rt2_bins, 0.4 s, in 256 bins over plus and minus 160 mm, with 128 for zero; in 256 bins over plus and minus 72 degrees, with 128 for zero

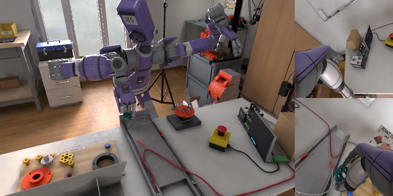R 470 -224 157, 1 0 -100, 100 -8 1, 34, tips 15 12 124, 15 77 126, 6 45 62, -10 42 56. L 380 372 335, 0 0 -100, -94 -34 0, 96, tips 15 12 123, 21 -106 124, 4 -106 125, -13 -107 122. Base. Camera 1212 -469 688, -79 35 -50, 41 91 -1

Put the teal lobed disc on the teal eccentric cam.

0 122 217 128 128 128 150 205 128 128 128 128 128 128 128 128 128 128 128 128 128 128 128 128 128 128 0 128 128 128 128 128 128 128 128 128 128 128 128 128 128 128
